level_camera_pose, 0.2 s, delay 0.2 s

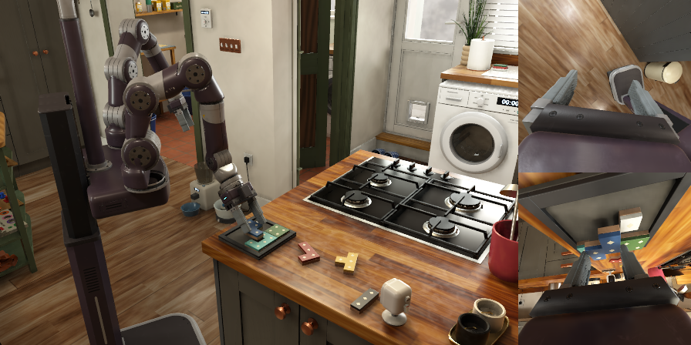R -37 697 1154, 46 77 -44, 68 2 73, 54. L -326 614 1850, 33 93 -12, -3 -12 -99, 94. Base. Camera 754, -1 42 91, 100 3 0
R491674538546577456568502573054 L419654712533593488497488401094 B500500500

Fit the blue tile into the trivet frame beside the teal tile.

R491675538544577455569503573044
